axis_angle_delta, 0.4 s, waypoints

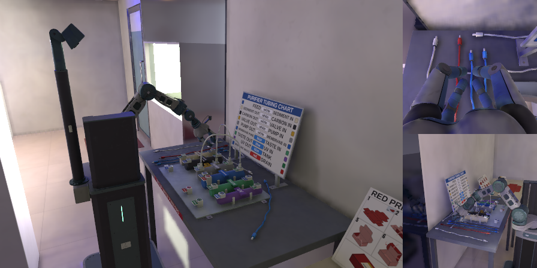R 172 -654 66, 2 -61 -80, -71 55 -43, 23, tips 0 -21 158, 21 0 158, 0 21 157, -20 0 157. Base. Camera -1463 129 728, 87 -38 -32, -41 -91 -2

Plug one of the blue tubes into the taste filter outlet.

position: -0.5 -5.9 -3.4; rotation: -0.16 0.17 0.97 3.3; thumb: 0.0 0.0 0.0; index: 0.0 0.0 0.0; middle: 0.0 0.0 0.0; ring: -0.1 0.0 0.0
